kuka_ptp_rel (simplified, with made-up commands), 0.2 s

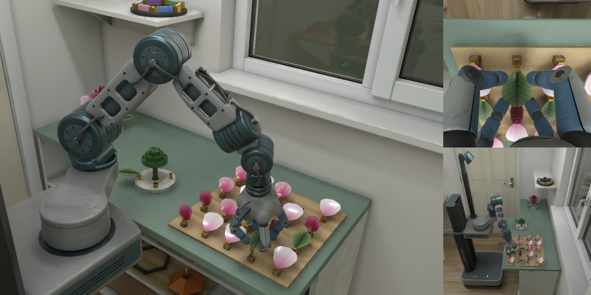R joints -36 105 35 106 -12 34 -106, 401 -257 67, 19 0 -98, 69 71 13, 45, tips 0 -33 157, 32 0 158, 0 31 157, -31 0 157. Torso joints 578. Base. Camera -369 -664 771, 73 51 -47, 59 -81 4

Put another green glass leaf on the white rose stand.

PTP_REL {A1 0.00, A2 0.01, A3 -0.39, A4 0.04, A5 -0.05, A6 0.33, A7 0.08}
GRIP(29.7)
